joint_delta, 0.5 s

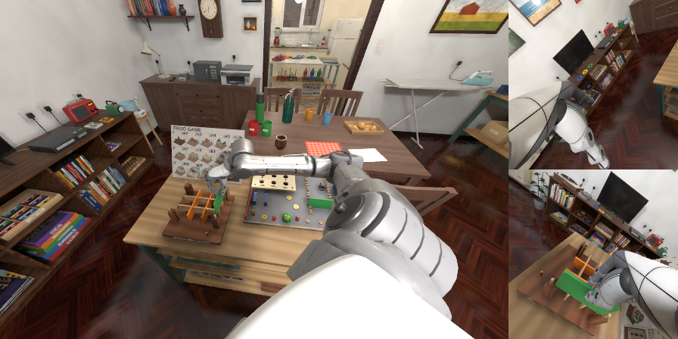R joints 25 62 -36 123 59 -59 15, 562 -259 160, -5 4 -100, 76 64 -2, 1, tips 17 41 135, 26 59 136, 7 59 135, -11 40 67. L joints 119 129 -87 132 -86 84 -137, 353 419 492, -1 0 -100, -97 -26 1, 104, tips 9 10 133, 25 -112 135, 6 -113 135, -11 -113 131. Torso joints 793. Base. Head -42 42. Camera 115 -55 718, 55 -50 -67, -67 -74 0

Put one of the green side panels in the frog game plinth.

R487489490496460509500499t502517495i498491497m499493497r500500500 B500500500
